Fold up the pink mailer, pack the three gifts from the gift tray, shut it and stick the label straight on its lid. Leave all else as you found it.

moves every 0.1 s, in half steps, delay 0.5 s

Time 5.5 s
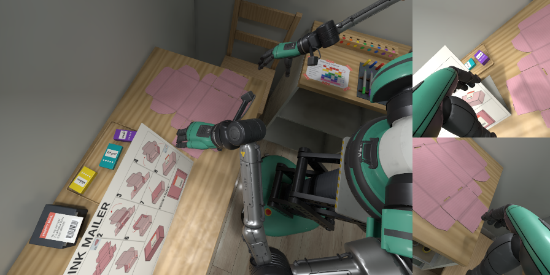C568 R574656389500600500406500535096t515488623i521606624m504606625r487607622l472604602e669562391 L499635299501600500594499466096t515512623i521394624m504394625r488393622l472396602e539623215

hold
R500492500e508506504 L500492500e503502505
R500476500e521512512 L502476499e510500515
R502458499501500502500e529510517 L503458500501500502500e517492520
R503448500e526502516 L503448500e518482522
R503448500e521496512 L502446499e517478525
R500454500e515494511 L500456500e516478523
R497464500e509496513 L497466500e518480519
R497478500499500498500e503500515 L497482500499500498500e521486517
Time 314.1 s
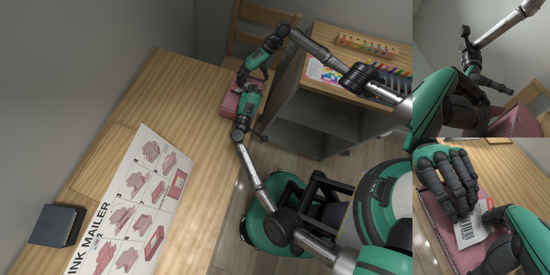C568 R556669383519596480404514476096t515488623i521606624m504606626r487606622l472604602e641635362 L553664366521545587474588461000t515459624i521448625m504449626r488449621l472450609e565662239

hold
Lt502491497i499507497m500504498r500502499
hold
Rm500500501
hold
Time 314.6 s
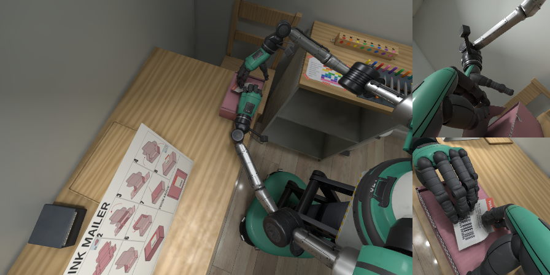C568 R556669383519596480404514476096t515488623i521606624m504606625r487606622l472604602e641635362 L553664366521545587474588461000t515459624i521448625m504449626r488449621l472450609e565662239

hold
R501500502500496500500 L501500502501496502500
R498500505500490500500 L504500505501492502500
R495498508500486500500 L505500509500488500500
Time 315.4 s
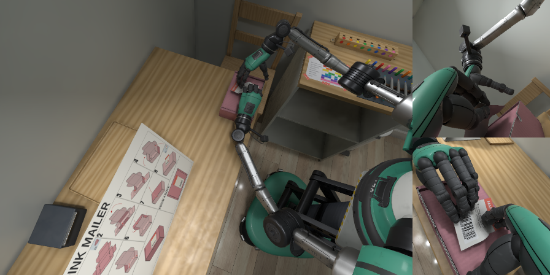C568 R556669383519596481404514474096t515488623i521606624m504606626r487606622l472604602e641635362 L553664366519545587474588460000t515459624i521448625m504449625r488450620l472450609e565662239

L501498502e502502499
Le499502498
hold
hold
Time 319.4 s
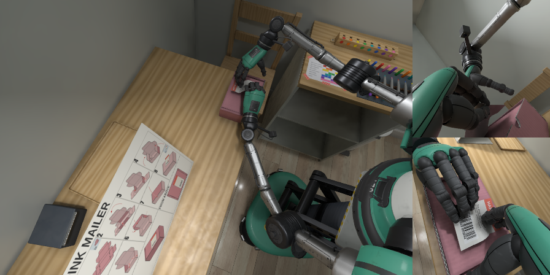C568 R555669386522596483409513461096t515488623i521606624m504606625r487606622l472604602e633631361 L554664369507545589480588457000t515459624i521448625m504449625r488450620l472450609e568665237

hold
hold
Rr498502500
hold
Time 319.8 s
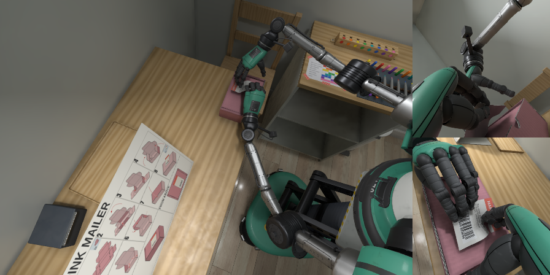C568 R555669387519597483409512461096t515488623i521606624m504607624r489606622l472604602e634631361 L555664369507545589480588457000t515460624i521448625m505450625r488449621l472450609e568665237

hold
Rm499500501
Rr497502499
hold
R501514497
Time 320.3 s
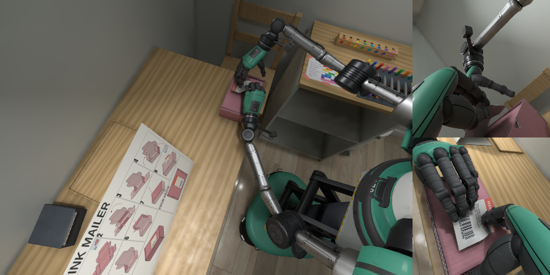C568 R555669387519597483409511461096t515488623i521606624m504606625r488606622l472604602e634632361 L555664369507545589480588457000t515460624i521448625m505450625r488449621l472450609e568665237

hold
R502514499
Rr501500500
hold
hold
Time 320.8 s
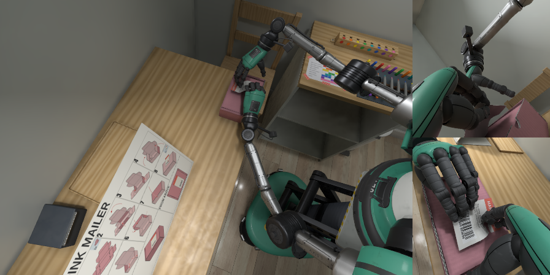C568 R555669387519597483409511461096t515488623i521606624m504606625r486608621l472604602e634632361 L554664369507545589480588457000t515460624i521448625m505450625r488449621l472450609e568665237

Rm498501501r501499500
hold
hold
hold
hold
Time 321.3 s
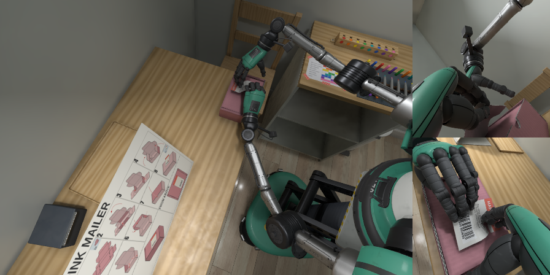C568 R555669387519597483409511461096t515488623i521606624m504606625r487608621l472604602e634631361 L554663369507545589480588457000t515460624i521448625m505450625r488449621l472450609e568665237

Lt502491497i500506498m500502499r500501500
Lt501496499i500502499m500501499
Lt500501500i500499500m500499500r500499500
L501500502m500499500r500498500l500499500
Lt500502500i500499500m500498500r500497500l500497500
Lt500503500i500498500m500497500r500497500l500496500
Lt500505500i500495500m500495500r500494500l500495500
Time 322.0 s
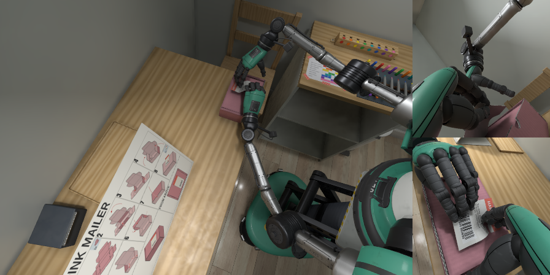C568 R555669387519597483409511461096t515488623i521606624m504606625r487607621l472604602e634631361 L555663369507545589480588457000t515460624i521448625m505449625r488449621l472450609e568665237

Lt500513500i500489500m500487500r500488500l499486500
Lt500518500i500487500m500486500l500483500
Lt500517500m500488500r500489500
Lt500513499l501492500
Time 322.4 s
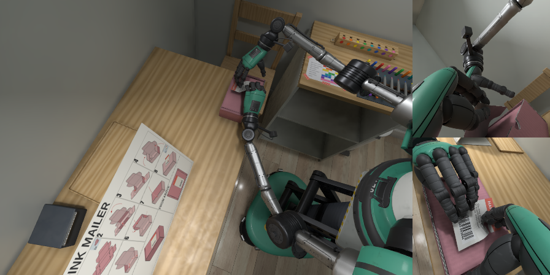C568 R555669386519597483409511461096t515488623i521606624m504606625r487607621l472604602e634631361 L555663369507545589480588457000t515461624i521446625m505448625r488448621l473449609e568665237

hold
Lt500503500
Lt500500501m499500500
L498500501t500497501
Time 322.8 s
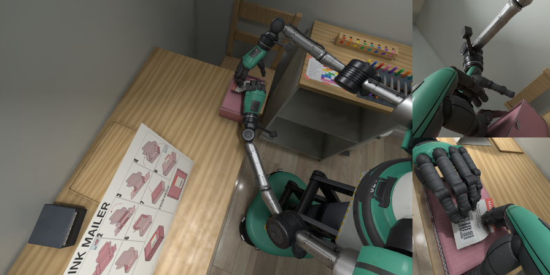C568 R555669386519597483409511461096t515488623i521606624m504606625r487607621l472604602e634631361 L555663369507545589480588457021t515473624i521436625m505436625r488437621l472436609e568665237

Lt500496501
L498500501t500495500
L498498488t499495500
L496498472t499496500
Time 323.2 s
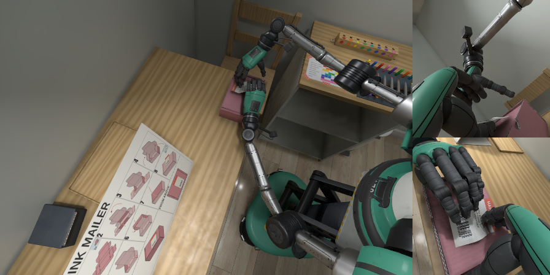C568 R555669386519597483409511461096t515488623i521606624m504606625r487607621l472604602e634631361 L555663369507545589480588457039t515485623i521431625m505430625r488431621l473428609e568665237

L496498459502498499500t499496500
L495494453501496497500
L500482442500486494500t502497500
Rm496499501 L504474430499474492500t504496500
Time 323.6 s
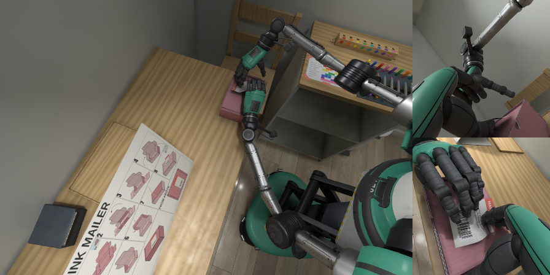C568 R555669386519597483409511461096t515488623i521606624m504606625r487607621l472604602e634631361 L555663369507545589480588457035t515481624i521431625m504430625r488431621l473428609e568665237

Rm495498501 L508466423500464489500t505495500
L507464421502462489500t504497500e419456402
Rm496496501 L504468424502462489500e435454422
L501472427500462487500e470472441
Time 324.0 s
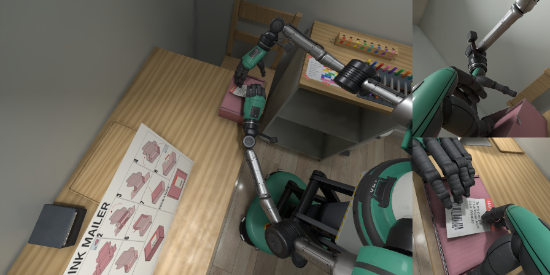C568 R554669386519597483409511460096t515488623i521606624m506608625r487607621l472604602e634631361 L553663361505545589481588457033t511479625i521431625m504430625r488431621l473428609e567667229

R503516503m497496501 L502476437498466490500t500501499e494490455
Rm497496501 L503480450497472492500
Rm497495501 L500490470498482494500
Lt499501500
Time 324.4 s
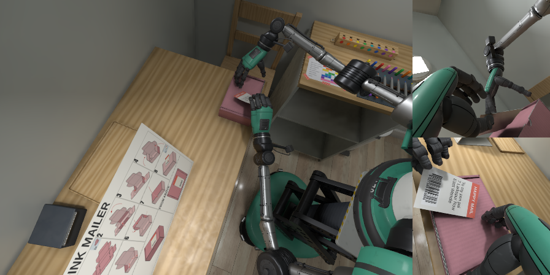C568 R555669386519597483409511460096t515488623i521606624m504609625r487607621l472604602e634631361 L554656346488544589497589455029t516475625i521431625m504430625r488431621l473428609e556664209

Rm497494502 Lt498501500
Rm497494502r500500501 L500500504t498502500
Rm497494502
Rm497493502 Lt499501501
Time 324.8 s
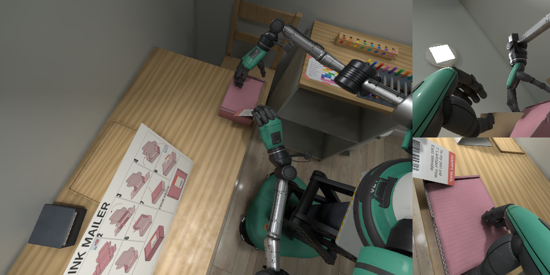C568 R555670386519597483409511460096t515488623i521606624m504609625r487607621l472604602e634631361 L554650331470546583515589456029t517475624i521431625m504430625r488431621l473428609e552661198

hold
hold
Rm497493502
Rr500500499
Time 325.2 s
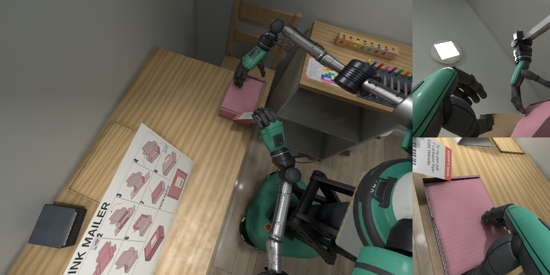C568 R554670386519597483409511460096t515488623i521606624m504608625r488607621l472604602e634631361 L554650330468547582517588456030t515476624i521431625m504430625r488431621l473428609e553661198

Rm497492501
Lt501500500
hold
Rm497492502
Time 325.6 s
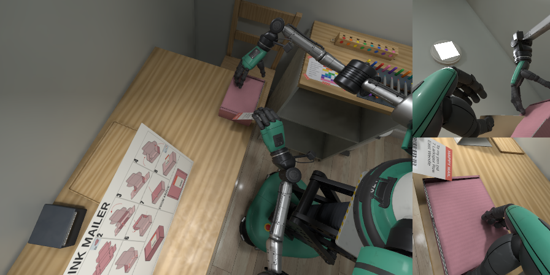C568 R554670386519597483409511460096t515488623i521606624m504608625r488607622l472604602e634631361 L554650330468547582517588456032t514478625i521431625m504430625r488431621l473428609e553661198

hold
Lt500499499
Rm497491502
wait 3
Rm497491503
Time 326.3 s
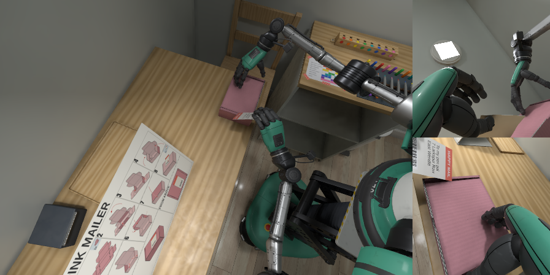C568 R554670386519597483409511460096t515488623i521606624m504607625r488607621l472604602e634631361 L554650330468547582517588456031t515477625i521431625m504430625r488431621l473428609e553661198

Lt500501501
hold
Rm497490502
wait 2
Lt500499500
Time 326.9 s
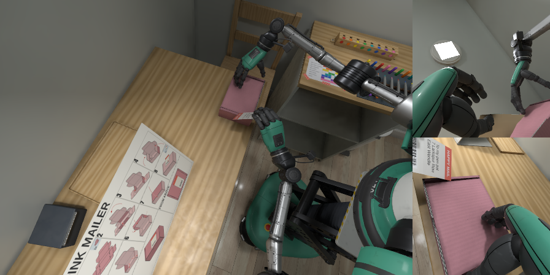C568 R554670386519597483409511460096t515488623i521606624m504607625r488607621l472604602e634631361 L554650330468547582517588456031t515477624i521431625m504430625r488431621l473428609e553661198

Rm498490501
hold
hold
hold
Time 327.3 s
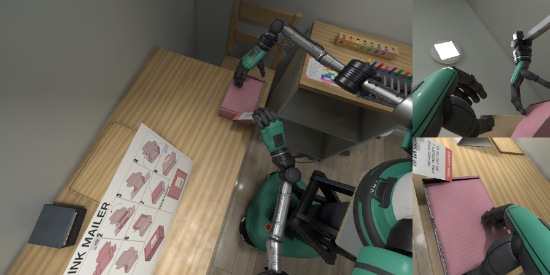C568 R554669386519597483409511460096t515488623i521606624m504607626r488607621l472604602e634631361 L554650330468547582517588456032t515478625i521431625m504430625r488431621l473428609e553661198

hold
Lt499501499
Rm498492502
hold
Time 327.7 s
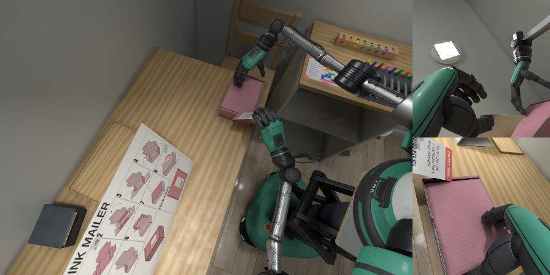C568 R554670386519597483409511460096t515488623i521606624m504606625r488607621l472604602e634631361 L554650330468547582517588456031t515477625i521431625m504430625r488431621l473428609e553661198

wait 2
Rm498492502
Lt500500501
Rm498493502
Lt501499501
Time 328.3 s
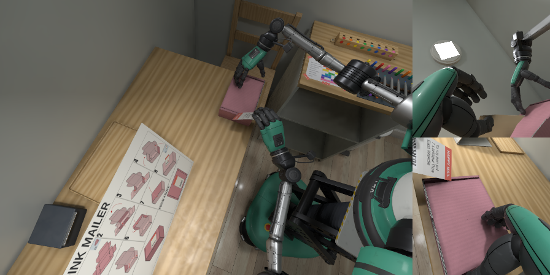C568 R554670386519597483409511460096t515488623i521606624m504606625r488607621l472604602e634631361 L554650330468547582517588456031t514477624i521431625m504430625r488431621l473428609e553661198

hold
hold
hold
Rm498493502
Lt500500499
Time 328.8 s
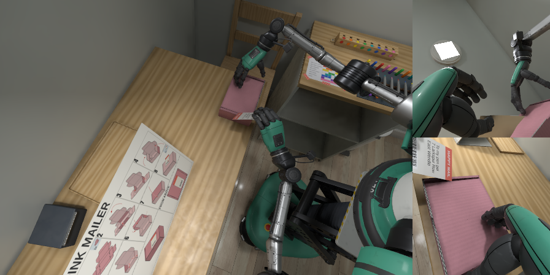C568 R554670386519597483409511460096t515488623i521606624m504606625r488607621l472604602e634631361 L554650330468547582517588456032t514478625i521431625m504430625r488431621l473428609e553661198

hold
hold
Rm498494502
hold
hold
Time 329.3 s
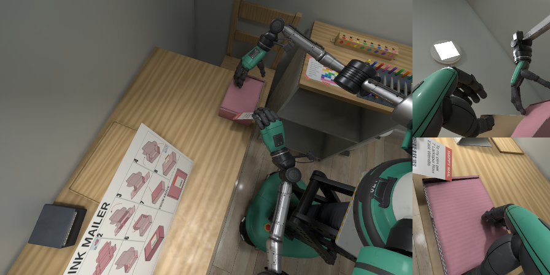C568 R554670386519597483409511460096t515488623i521606624m504606625r488607621l472604602e634631361 L554650330468547582517588456031t515477625i521431625m504430625r488431621l473428609e553661198

hold
hold
Rm498494501
Lt499500501
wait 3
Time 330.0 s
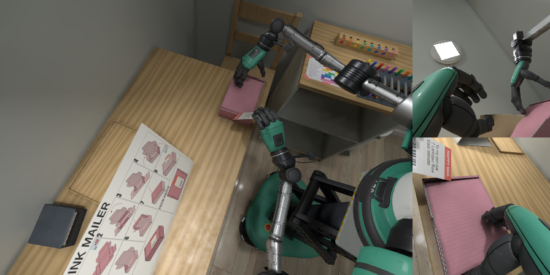C568 R554669386519597483409511460096t515488623i521606624m504606626r488607621l472604602e634631361 L554650330468547582517588456031t515477624i521431625m504430625r488431621l473428609e553661198

hold
hold
hold
Lt501501499
Rm498495501
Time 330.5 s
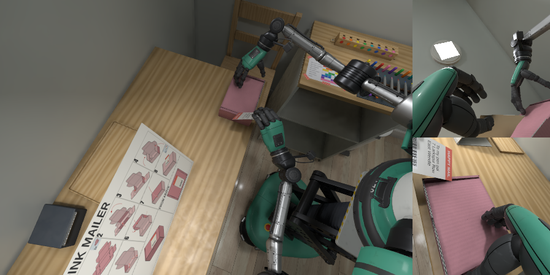C568 R554670386519597483409511460096t515488623i521606624m504606625r488607621l472604602e634631361 L554650330468547582517588456031t514477625i521431625m504430625r488431621l473428609e553661198

hold
Rm498495502
hold
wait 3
Lt500499501
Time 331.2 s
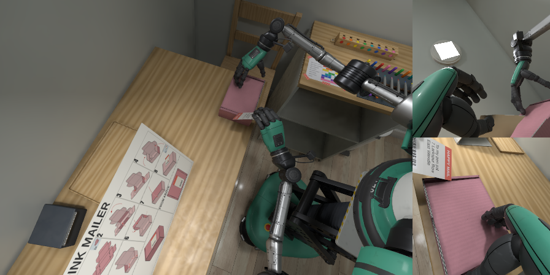C568 R554670386519597483409511460096t515488623i521606624m504606625r488607621l472604602e634631361 L554650330468547582517588456032t515478624i521431625m504430625r488431621l473428609e553661198

hold
R503514503 Lm500502500l500501500
R503492503 Lt500493500i500503501m500505500r500504501l500505500
R506462504500500494500
R508444516m500498500 Lt500493499i500504500m500505500r500504500l500505500
R512444532m501503499 Lt500494500i500506500m500505500r500506500l500505500
R515454539501498497500m502505498 Li500506500m500505500r500506500l500505500
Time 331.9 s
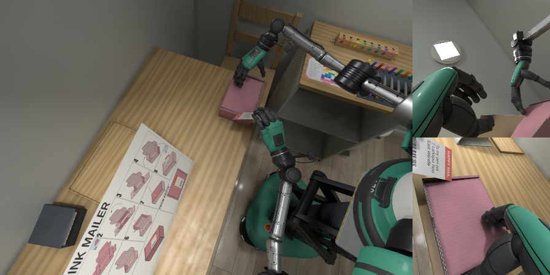C568 R554669386519597483409511460096t515488623i521606624m504606625r488607621l472604602e634631361 L554650330468547582517588456031t515477625i521431625m504431625r488431621l473428609e553661198

R515462539 Lt500496500i500506500m500505500r500505500l500505500
R510476528 Lt500495500i500506500m500505500r500506500l500505500
Lt500494500i500506500m500505500r500506500l500505500
Li500506500m500505500r500506500l500506500
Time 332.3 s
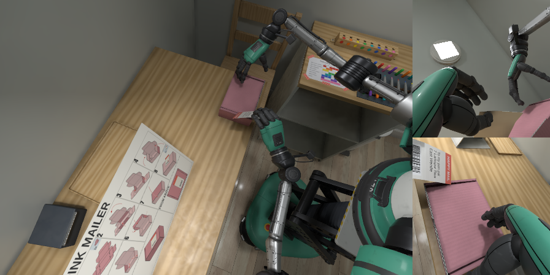C568 R556662389521596483409513460096t515488623i521606624m502602627r488607621l472604602e633628362 L554650330468547582517588456020t515470624i521435626m504436625r488435622l473434609e553661198

Lt500494500i500506500m500505500r500506500l500506500
Lt500498499i500502499m500501500r500506500l500506500
Lt500495498i500503498m501500499
Lt500492497i500505497m501500499
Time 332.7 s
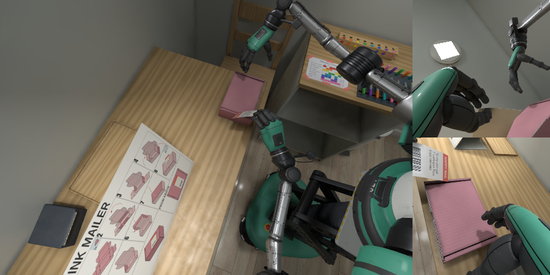C568 R558655396522596483410514460096t515488623i521606624m504606625r488607621l472604602e629620363 L554650330468547582517588456007t515465625i521442626m504443625r487442622l472440609e553661198

Lt501490497i500501499m500502499
Lt501488497i500502499m500504499r500502499l500502500
hold
hold
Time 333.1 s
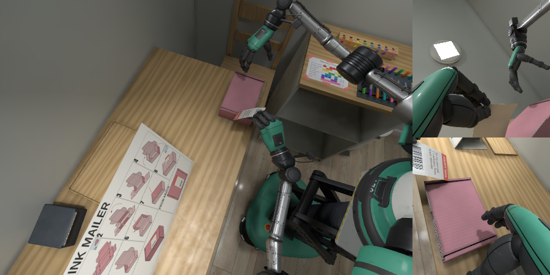C568 R558655396522596483410514460096t515488623i521606624m504606625r488607621l472604602e629620363 L554650330468547582517588456000t515461625i521448626m504447626r487450622l472448610e553661198

Lr500501500
hold
hold
hold
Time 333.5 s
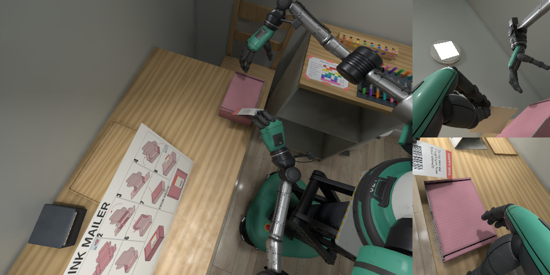C568 R558655396522596483410514460096t515488623i521606624m504606625r488607621l472604602e629620363 L554650330468547582517588456000t515460625i521450625m504447625r487452622l472450610e553661198

hold
hold
hold
hold
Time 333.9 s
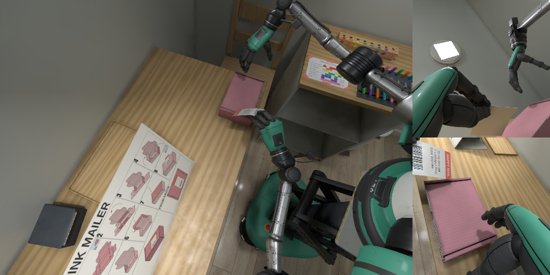C568 R558655396522596483410514460096t515488623i521606624m504606625r488607621l472604602e629620363 L554650330468547582517588456000t515460625i521450625m504447625r487453621l472451610e553661198

hold
hold
hold
hold
hold
hold
Lt502490496
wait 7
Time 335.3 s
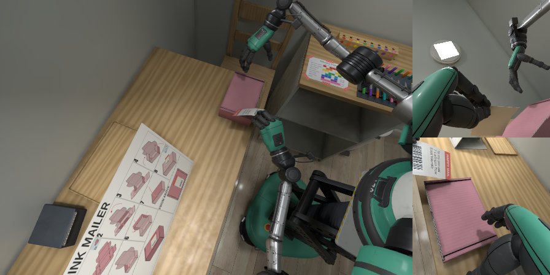C568 R558655396522596483410514460096t515488623i521606624m504606625r488607621l472604602e629620363 L554650330468547582517588456000t515460625i521450625m504447625r487453621l472451610e553661198

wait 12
Lt503489496i500501499
hold
hold
hold
hold
hold
hold
hold
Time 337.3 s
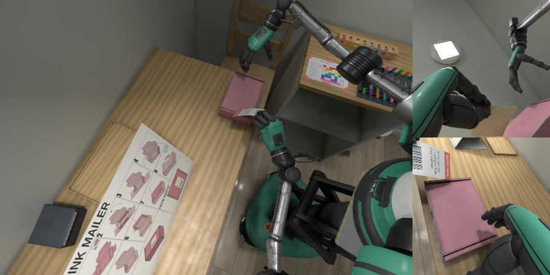C568 R558655396522596483410514460096t515488623i521606624m504606625r488607621l472604602e629620363 L554650330468547582517588456000t516460624i521450625m504447625r487453621l472451610e553661198

hold
hold
hold
hold
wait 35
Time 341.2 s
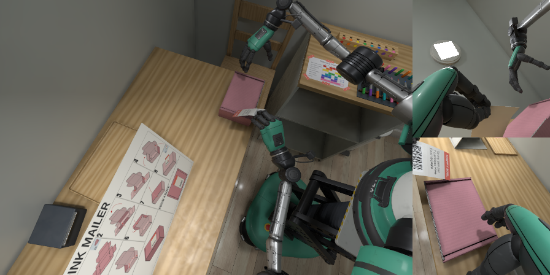C568 R558655396522596483410514460096t515488623i521606624m504606625r488607621l472604602e629620363 L554650330468547582517588456000t516460624i521450626m504447625r487453621l472451610e553661198

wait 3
L496500525509496495500
L496500553517492487500
L496500570522490483500
L495498572523490483500
L493500573523488483500
L495500572523488483500
L494502570521490482500
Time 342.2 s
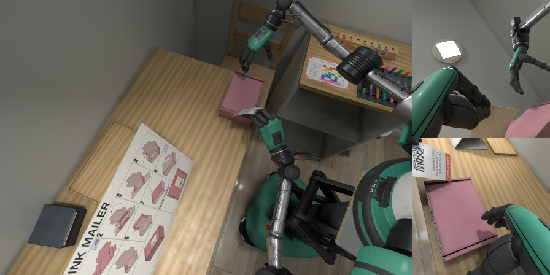C568 R558655395522596483410514460096t515488623i521606624m504606625r488607621l472604602e629620363 L553650334468545583521589460000t516460624i521450626m504447625r487453621l472451610e554662200

L495508566521490482500
L498520552516490486500
R499500498500502500500 L501530536512492487500
R496506484500506500500 L501532521507494489500
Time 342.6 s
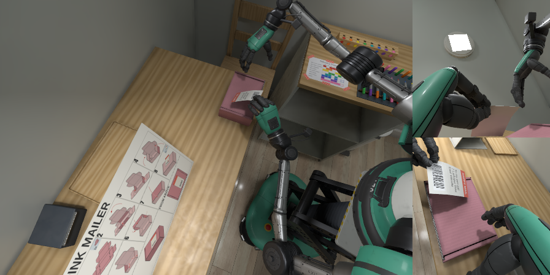C568 R558655396522596483410514460096t515488623i521606624m504606625r488607621l472604602e629620363 L552650349466535587535591477000t516460624i521450626m504447625r487453621l472451610e564669216

R493512470500510500500 L504530511504496494500e497492516
R492514462500512500500 L507526502501498497500e486492507
R492516460500512500500 L508522497t503490497i500501499m500504498e487494500
R492516460500512500500 L509522497
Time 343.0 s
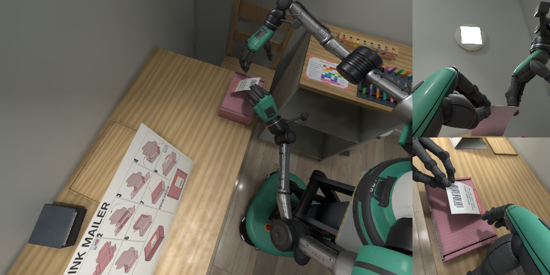C568 R558655396522596483410514460096t515488623i521606624m504606625r488607621l472604602e629620363 L551653362464527589547588492000t516460624i521450626m504447625r487453621l472451610e572669232

R492516460498512501500 L509522497
R490516461498512501500 L509520497
R492514467500510500500 L509518497
R497508480500506500500 L506512498
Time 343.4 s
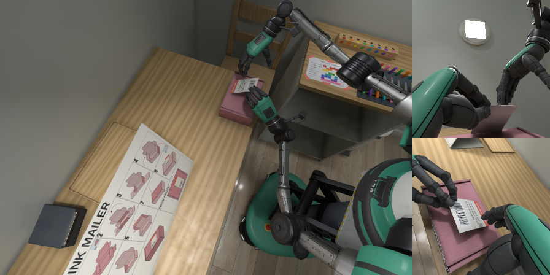C568 R557658390521596482407514466096t515488623i521606624m504606625r488607621l472604602e633626363 L552659364463526589551586496000t516460624i521450626m504447625r487453621l472451610e572667237

hold
L500500500
hold
hold
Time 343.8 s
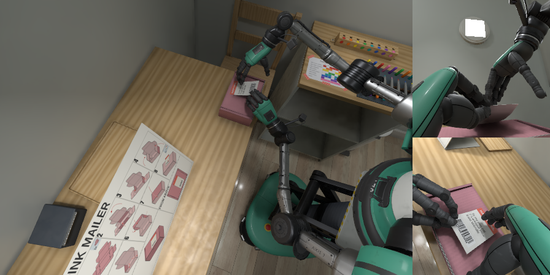C568 R554661381519596480404514475096t515488623i521606624m504606625r488607621l472604602e638633363 L554663363463526589551586496000t516460625i521450626m504448625r487453621l472451610e573667236

hold
hold
hold
hold
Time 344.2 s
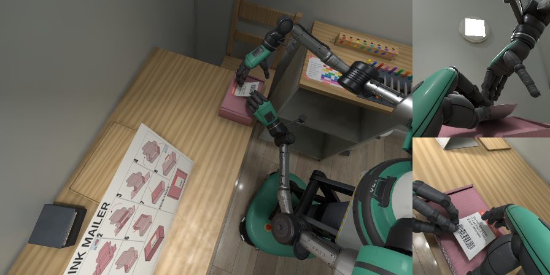C568 R554662380519596480404514476096t515488623i521606624m504606625r488607621l472604602e639634362 L554665363463527589551586496000t516460625i521450626m504448625r487453621l472451610e573667236

hold
hold
hold
hold
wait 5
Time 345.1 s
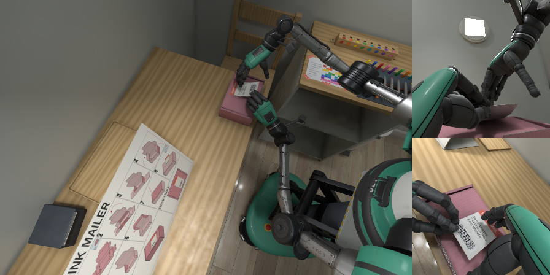C568 R554662380519596480404514476096t515488623i521606624m504606625r488607621l472604602e639634362 L554665363463527589551586496000t516460625i521449626m504448625r487453621l472451610e573667236

hold
hold
hold
hold
Lt502489497m500502499
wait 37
